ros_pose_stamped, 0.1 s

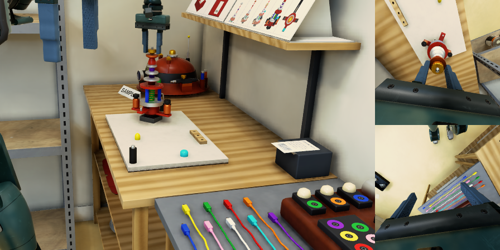R 381 -169 1176, 0 0 -100, 0 100 0, 110. L 248 713 1034, 0 0 -100, -99 12 0, 38. Base. Camera 659 -739 1273, -18 93 -32, 98 20 4
right_pose: {position: {x: 0.3809, y: -0.1688, z: 1.1761}, orientation: {x: 0.000, y: -1.000, z: 0.000, w: 0.000}}
right_gripper: {position: 0.1100}
left_pose: {position: {x: 0.2481, y: 0.7135, z: 1.0343}, orientation: {x: -0.665, y: 0.747, z: 0.000, w: 0.000}}
left_gripper: {position: 0.0379}
base: {forward: 0.0000, left: 0.0000, turn_left: 0.000}

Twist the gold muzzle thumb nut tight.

right_pose: {position: {x: 0.3810, y: -0.1688, z: 1.1761}, orientation: {x: 0.000, y: -1.000, z: 0.000, w: 0.000}}
left_pose: {position: {x: 0.2480, y: 0.7136, z: 1.0342}, orientation: {x: -0.822, y: 0.569, z: 0.000, w: 0.000}}
base: {forward: -0.0001, left: 0.0001, turn_left: 0.000}
